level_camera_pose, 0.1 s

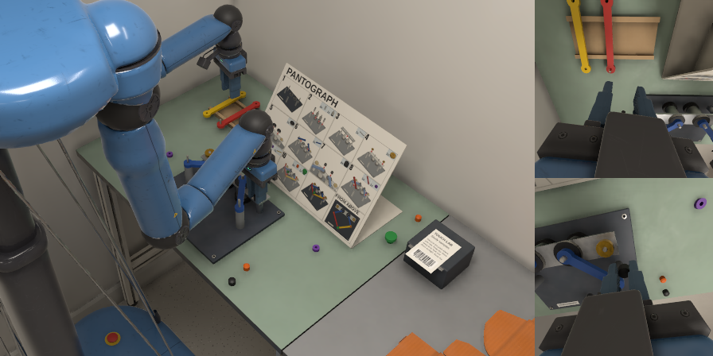R -19 1252 1167, 1 100 -1, 67 -1 -75, 17. L -96 1203 1519, 0 100 0, 53 0 -85, 34. Base. Camera 2146, 0 72 70, 100 0 0
R495813542501600499567499425017 L476801630500600500553500415034 B500500500

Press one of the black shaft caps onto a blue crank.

R491810552500600500567500425000 L479798639500600500563500422034
